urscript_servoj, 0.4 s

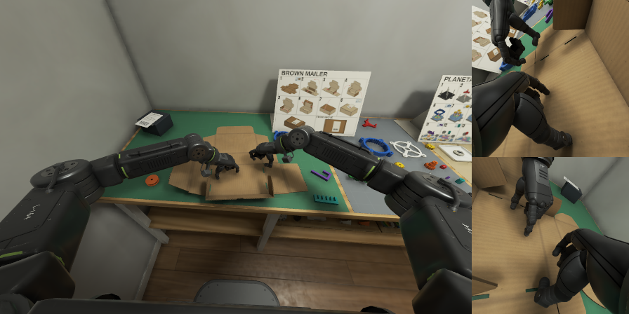R joints 67 40 -76 89 91 -49 -18, 548 -78 42, -6 14 -99, 50 86 9, 25, tips 13 14 90, 13 66 92, 5 37 63, -8 34 56, -18 33 50. L joints 69 38 -84 98 76 -48 -7, 510 51 13, 1 0 -100, -42 91 0, 48, tips 13 2 104, 13 -82 104, 5 -37 62, -9 -33 56, -18 -32 50. Torso joints 656. Base. Head 2 47. Camera 127 4 527, 68 2 -73, 4 -100 0
servoj([1.1616, 0.7015, -1.3238, 1.5603, 1.5882, -0.8610, -0.3131]) # right
rq_move(176) # right
set_thumb([0.013, 0.014, 0.090]) # right
set_index([0.013, 0.066, 0.092]) # right
set_middle([0.005, 0.037, 0.063]) # right
set_ring([-0.008, 0.034, 0.056]) # right
set_little([-0.018, 0.033, 0.050]) # right
servoj([1.1965, 0.6714, -1.4724, 1.7143, 1.3312, -0.8384, -0.1254]) # left
rq_move(102) # left
set_thumb([0.013, 0.002, 0.104]) # left
set_index([0.013, -0.082, 0.104]) # left
set_middle([0.005, -0.037, 0.062]) # left
set_ring([-0.009, -0.033, 0.056]) # left
set_little([-0.018, -0.032, 0.050]) # left
set_torso([0.656])
set_base([0.000, 0.000, 0.0000])
set_head([0.0359, 0.8220])

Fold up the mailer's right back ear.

servoj([1.1362, 0.5886, -1.1791, 1.0481, 1.8693, -1.0658, -1.0922]) # right
rq_move(177) # right
set_index([0.013, 0.065, 0.092]) # right
set_little([-0.018, 0.033, 0.051]) # right
servoj([1.1697, 0.6639, -1.4825, 1.6884, 1.3299, -0.8103, -0.1506]) # left
rq_move(149) # left
set_thumb([0.013, -0.004, 0.104]) # left
set_index([0.016, -0.083, 0.105]) # left
set_middle([0.004, -0.037, 0.062]) # left
set_ring([-0.009, -0.033, 0.055]) # left
set_torso([0.655])
set_base([0.000, 0.000, -0.0001])
